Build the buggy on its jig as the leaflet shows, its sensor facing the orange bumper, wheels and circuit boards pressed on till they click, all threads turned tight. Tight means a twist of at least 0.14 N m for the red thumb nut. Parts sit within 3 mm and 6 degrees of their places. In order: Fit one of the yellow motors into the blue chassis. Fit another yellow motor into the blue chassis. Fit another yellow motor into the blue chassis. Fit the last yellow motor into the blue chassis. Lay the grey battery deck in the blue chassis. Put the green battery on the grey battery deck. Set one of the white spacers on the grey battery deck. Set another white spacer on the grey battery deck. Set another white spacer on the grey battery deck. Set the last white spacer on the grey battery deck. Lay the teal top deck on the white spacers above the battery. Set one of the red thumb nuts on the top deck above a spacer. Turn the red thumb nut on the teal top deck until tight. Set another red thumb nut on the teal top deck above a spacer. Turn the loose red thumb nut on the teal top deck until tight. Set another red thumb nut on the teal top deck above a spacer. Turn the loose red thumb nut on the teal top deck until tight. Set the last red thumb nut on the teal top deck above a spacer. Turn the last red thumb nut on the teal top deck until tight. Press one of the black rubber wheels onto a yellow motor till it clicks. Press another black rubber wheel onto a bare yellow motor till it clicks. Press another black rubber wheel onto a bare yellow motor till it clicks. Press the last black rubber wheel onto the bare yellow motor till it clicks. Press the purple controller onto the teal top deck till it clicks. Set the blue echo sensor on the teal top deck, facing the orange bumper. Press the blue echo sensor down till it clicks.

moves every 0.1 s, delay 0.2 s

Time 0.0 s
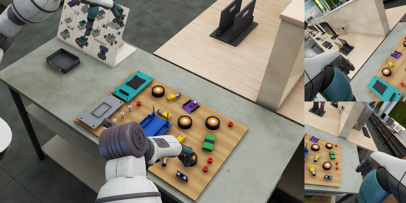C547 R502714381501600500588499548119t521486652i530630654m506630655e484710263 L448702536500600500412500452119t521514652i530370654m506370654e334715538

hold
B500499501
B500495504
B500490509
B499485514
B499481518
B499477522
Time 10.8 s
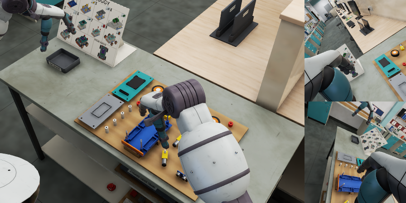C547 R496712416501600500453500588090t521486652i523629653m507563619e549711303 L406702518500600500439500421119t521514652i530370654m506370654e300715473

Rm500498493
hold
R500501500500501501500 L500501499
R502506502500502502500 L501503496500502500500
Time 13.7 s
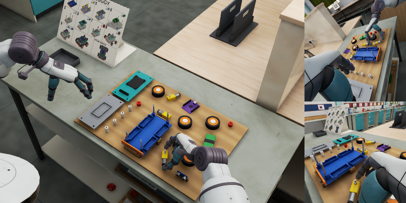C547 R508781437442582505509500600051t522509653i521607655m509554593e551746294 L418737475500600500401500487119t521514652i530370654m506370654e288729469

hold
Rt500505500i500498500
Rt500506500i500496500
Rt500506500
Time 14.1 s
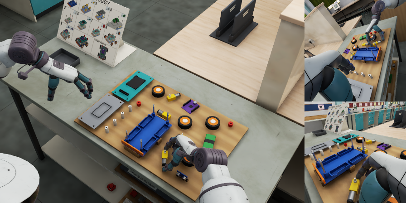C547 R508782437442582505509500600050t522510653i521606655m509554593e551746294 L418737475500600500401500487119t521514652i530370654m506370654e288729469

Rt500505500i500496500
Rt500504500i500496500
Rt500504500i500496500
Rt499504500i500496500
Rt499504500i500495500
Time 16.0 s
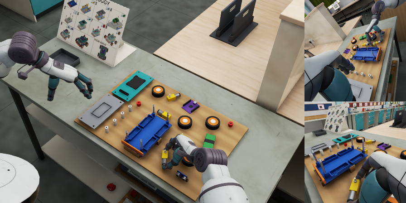C547 R508782437442582505509500600037t522519653i521598654m509555582e551745294 L418737475500600500401500487119t521514652i530370654m506370654e288729469

R500478500
R499474500502498499500
R499475499504495497500
R499481498508491495500
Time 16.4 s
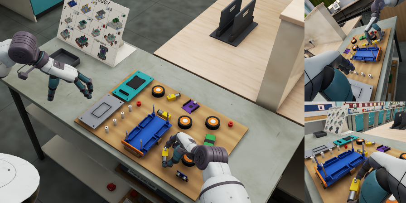C547 R508777437443582505509500600037t521519653i521598654m509556579e551744294 L418737475500600500401500487119t521514652i530370654m506370654e288729469

R498489498513487493500
R497496497517483492500e499510495
R497500496519480490500e498514496
R497501496520479490500e498517497
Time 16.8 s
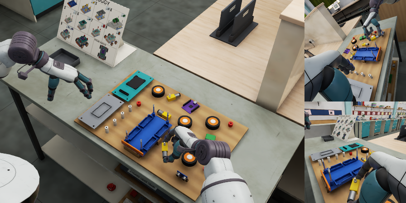C547 R508769436449585509493485599037t521519653i521598654m509556579e551745293 L418737475500600500401500487119t521514652i530370654m506370654e288729469

R497502496520479490500e497520499
R497503495520479490500e497519501
R497502495520479489500
R497502496520479489500
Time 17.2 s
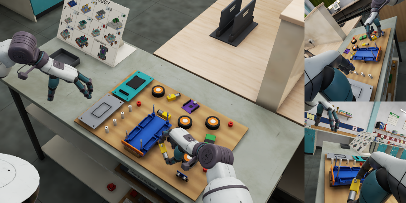C547 R507770435458588521461462584037t521519653i521598654m509556579e550752292 L418737475500600500401500487119t521514652i530370654m506370654e288729469

R498502496519478489500
R498503496519478489500
R497503496520478489500e497515509
R498503495520479489500
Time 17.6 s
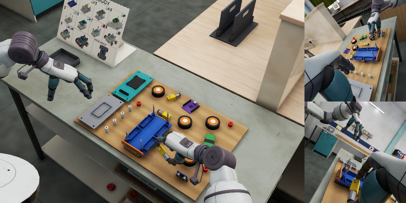C547 R506770433464587534432450554037t521519653i521598654m509556579e548761294 L418737475500600500401500487119t521514652i530370654m506370654e288729469

R498503495519479489500
R498503496519478489500
R498504496519478489500e497511514
R498503496519478489500e498508514
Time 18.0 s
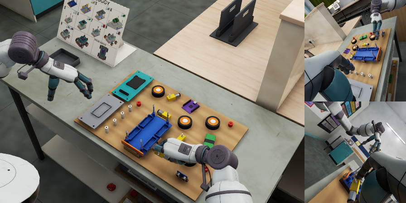C547 R505771432465581547415451520037t521519653i521598654m509556579e547765297 L418737475500600500401500487119t521514652i530370654m506370654e288729469

R499503496519479489500e498507514
R499504497519479489500e498507514
R499504497520479488500e498505514
R499503497518480489500e498504513
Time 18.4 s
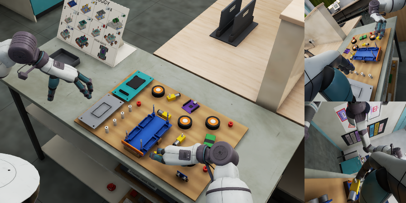C547 R504772430459570559409468475037t521519653i521598654m509556579e546770303 L418737475500600501401500487119t521514652i530370654m506370654e288729469

R499502497516481490500
R499506498513485492500
R500513499509490494500
R500517499504495496500
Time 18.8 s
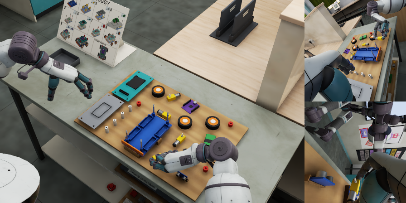C547 R504772429452560564416489447037t521519653i521598654m509556579e545772307 L418737475500600501401500487119t521514652i530370654m506370654e288729469

R500518500
R500514500e499502497
R500507500
hold
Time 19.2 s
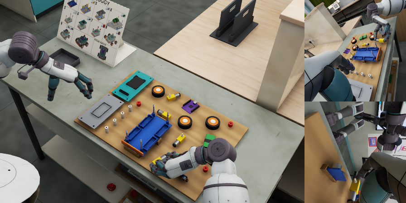C547 R503778429449558564421499439037t521519653i521598654m509556579e544775308 L418737475500600500401500487119t521514652i530370654m506370654e288729469

hold
R500503500500500499500
R500505500500501499500
R500506500500501498500
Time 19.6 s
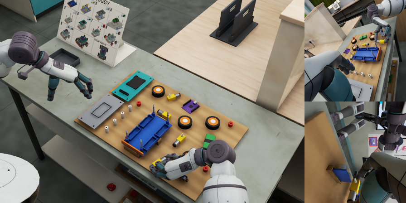C547 R503780429450558564421499439037t521519653i521598654m509556579e544775307 L418737475500600500401500487119t521514652i530370654m506370654e288729469

R500506500501501498500
hold
hold
hold
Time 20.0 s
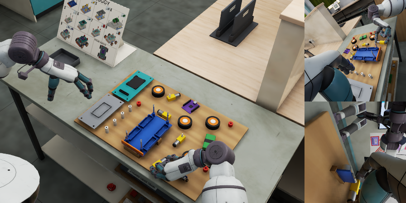C547 R504783429452559565420501440037t521519653i521598654m509556579e544775306 L418737475500600500401500487119t521514652i530370654m506370654e288729469

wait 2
Rt500508500i501493500
Rt500501500i500499500
Rt500499500i500501500
hold
Rt500499500i500501500
Ri500501500
Rt500495500i500505500m500500501
Rt500491500i500508500m500499506
Rt500493500i500506500m500498509
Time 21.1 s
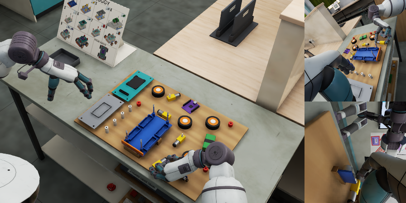C547 R503783429452559565420501440041t521517653i521600654m509556579e544775306 L418737475500600500401500487119t521514652i530370654m506370654e288729469

Rm500498509
Rm500500507
Rm500501505
Ri501500500
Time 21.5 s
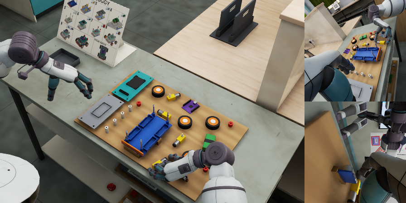C547 R503783429452559565420501440051t521509653i521607654m509554587e544775306 L418737475500600500401500487119t521514652i530370654m506370654e288729469

Rm500500502
hold
hold
R500493500
R500487500499501500500
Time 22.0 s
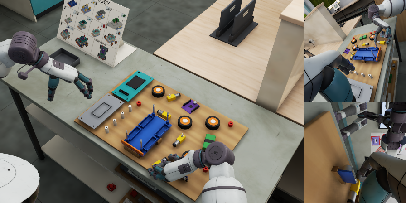C547 R503783429452559565420501440051t521509653i522607654m509554593e544775306 L418737475500600500401500487119t521514652i530370654m506370654e288729469

R499482500498502500500
R499482500497505501500e504490498
R499487500494509502500
R498494500490514503500t500501500i500497500
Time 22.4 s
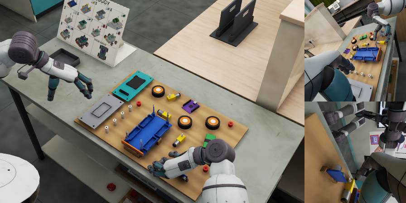C547 R503777429453560565419500442051t521509653i522607654m509554593e544774307 L418737475500600500401500487119t521514652i530370654m506370654e288729469

R498497500487519503500t500505500i500494500
R498497501486522504500t500508500i500491500
R497496501485523505500t500511500i500490500e504487484
R497497501484524505500t500511500i500489500
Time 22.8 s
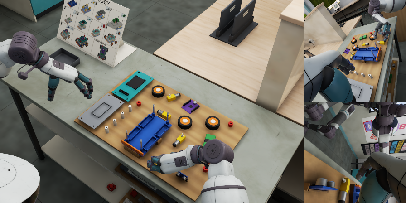C547 R503775430468570564407488467044t521513653i522601654m509554593e546769302 L418737475500600500401500487119t521514652i530370654m506370654e288729469

R497497501484524504500t500510500i501489500
R497497501484524504500t500509500i501490500
R497497502484524505500t500508500i500496500
R498497503484524505500t500503500i500497500e504482495
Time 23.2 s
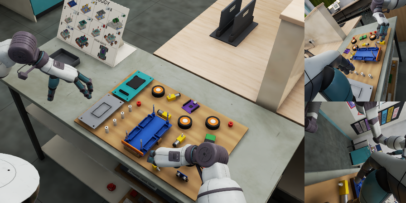C547 R502774430482581555402479499027t521524653i522589654m509554593e547765298 L418737475500600500401500487119t521514652i530370654m506370654e288729469

R498497503484524504500t500503500
R498497503484524504500t500502499i500497499
R498498503484524504500t500501500i500500501
R499498503484524504500t500503499i500498500
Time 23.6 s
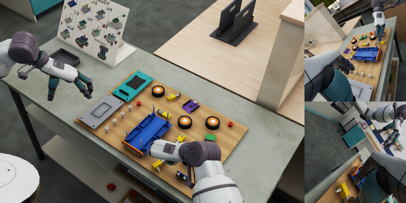C547 R502774430494592538410478538020t521529653i522586654m509554593e549758296 L418737475500600500401500487119t521514652i530370654m506370654e288729469

R499498503485523504500t501507499i501494499m500500497
R499498503486522504500t500501500i500499500m499500500e503483508
R499498502488518503500t500498501m500500501
R500499502490514502500i499504501
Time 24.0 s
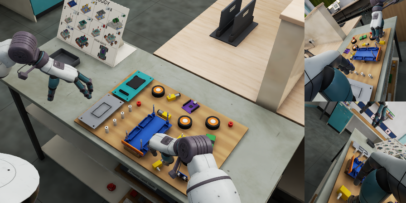C547 R502773431497598517430486570013t522534652i523581654m509554591e550752299 L418737475500600500401500487119t521514652i530370654m506370654e288729469

R500504501494509502500
R500508500497505501500
R500507500
hold
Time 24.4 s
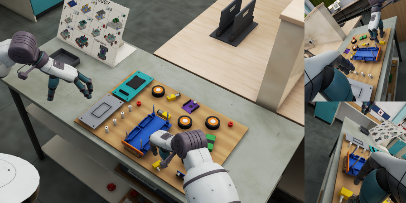C547 R501774431496600505445493583018t521531654i522585655m509554593e551748302 L418737475500600500401500487119t521514652i530370654m506370654e288729469

hold
hold
R500505499
R500511500
R500514500
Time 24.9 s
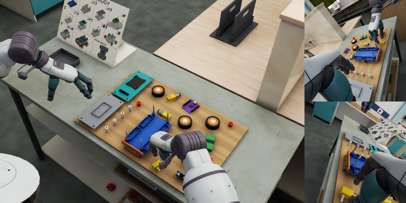C547 R501775431496600505445494584018t521531654i522585655m509554593e551748302 L418737475500600500401500487119t521514652i530370654m506370654e288729469

R500513500
hold
R500502500
hold
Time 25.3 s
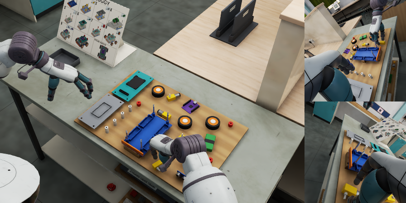C547 R501780431496600505445494584018t521531654i522585655m509554593e550750301 L418737475500600500401500487119t521514652i530370654m506370654e288729469

Rt500505500i501496500
Rt500507500i501494500
Ri501494500
Rt500506500i501494500
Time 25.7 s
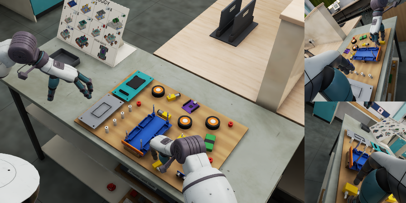C547 R501781431496600505445494584015t522533654i523583655m509554593e550751301 L418737475500600500401500487119t521514652i530370654m506370654e288729469

Rt500505500i501494500
Rt500505500i501494500
Rt500501499i500498499
Rt500506498i500494498m500500499
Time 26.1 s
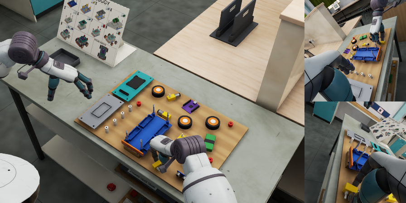C547 R501781431496600505445494584005t522540654i524577655m509554593e550751301 L418737475500600500401500487119t521514652i530370654m506370654e288729469

Rt501512496i501489496m500499496
Rt501515496i502486496
Rm500500496
Rm500500496
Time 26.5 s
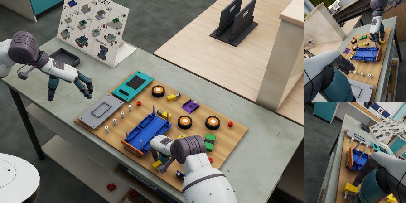C547 R501781431496600505445494584003t521541653i524575655m509553590e550751301 L418737475500600500401500487119t521514652i530370654m506370654e288729469

Rm500500496
Rm500500496
hold
Rm500500496
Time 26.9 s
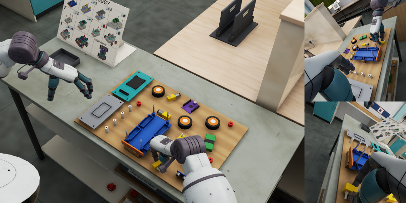C547 R501781431496600505445494584003t521541653i524575655m509554585e550751301 L418737475500600500401500487119t521514652i530370654m506370654e288729469

hold
R500498500m500500496
R500495500
R500489500m500501498
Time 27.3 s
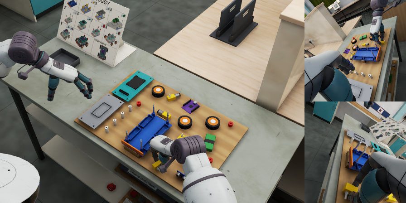C547 R501781431496600505445494584003t521541653i524575655m509554582e550751301 L418737475500600500401500487119t521514652i530370654m506370654e288729469

R500483500
R499477502m500502499
R497474505500498500500e501488511
R493475513500495500500
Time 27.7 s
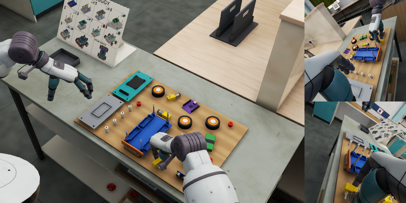C547 R501775431496600505445494584003t521541653i524575655m509555579e550749302 L418737475500600500401500487119t521514652i530370654m506370654e288729469

R488480525500491500500
R484486534500487500500
R482490539500485500500
R484498534500487500500e492499545
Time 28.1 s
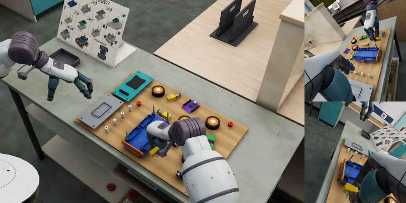C547 R498766438496600505438493578004t521541653i524575655m509556578e550746311 L418737475500600501401500487119t521514652i530370654m506370654e288729469

R489508522500492500500
R495514510500496500500
R499516503
R500512501
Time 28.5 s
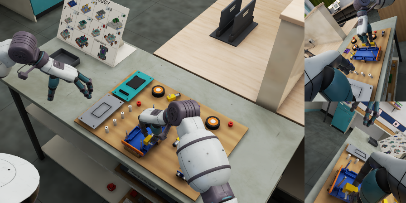C547 R492766450495600504426494567004t521541653i524575655m509556578e547746329 L418737475500600500401500487119t521514652i530370654m506370654e288729469

hold
R499501500
hold
hold
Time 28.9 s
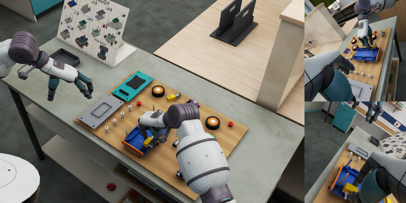C547 R492770450495600504426494566004t521541653i524575655m509556578e547749330 L418737475500600500401500487119t521514652i530370654m506370654e288729469

R500500500499501499500
R499501500498502497500
R498502500498502497500
R499503500499501498500
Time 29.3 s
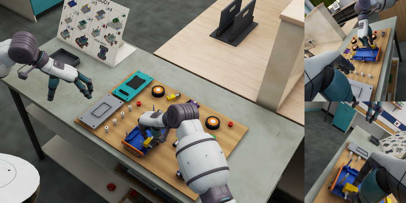C547 R492771450496600503426495567004t521541653i524575655m509556578e547749330 L418737475500600500401500487119t521514652i530370654m506370654e288729469

R500504500
R500505500
R500506500
R500506500
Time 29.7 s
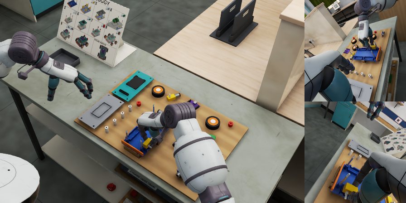C547 R491772450498600502427498568004t521541653i524575655m509556578e547748330 L418737475500600500401500487119t521514652i530370654m506370654e288729469

R500505500
R500504500
R500503500
hold
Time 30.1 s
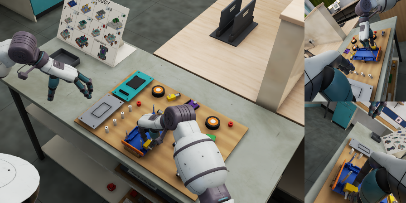C547 R491774450498600502427498568004t521541653i524575655m509556578e547749330 L418737475500600500401500487119t521514652i530370654m506370654e288729469

R500500500
hold
hold
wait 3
Rt501508498i501492498
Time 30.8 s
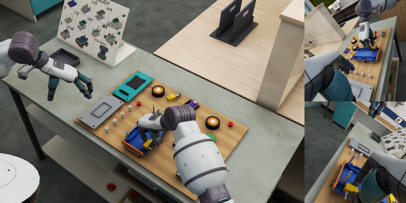C547 R491774450498600502427498568004t521541653i524575655m509556578e547749330 L418737475500600500401500487119t521514652i530370654m506370654e288729469

Rt500501500i500499500
Rt500499500i500501500
hold
Rt500499500i500501500
Rt500499500
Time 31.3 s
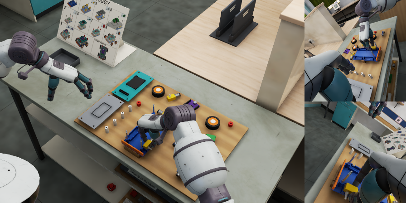C547 R491774450498600502427498568006t521540653i524577655m509556578e547749330 L418737475500600500401500487119t521514652i530370654m506370654e288729469

Rt500496500i499504500
Rt500494499i499506499m500500502
Rt501494499m500498509
Rt501497500i500502500m500500507
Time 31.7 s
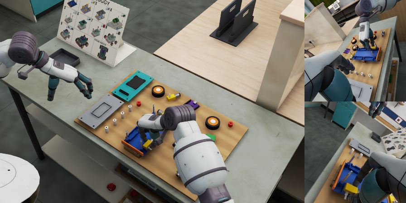C547 R491774450498600502427498568010t521537653i523579655m509556579e547749330 L418737475500600500401500487119t521514652i530370654m506370654e288729469

Rt501500500m499500507
Ri500499500
Rt500501500i500499500m500500503
Rm500500503
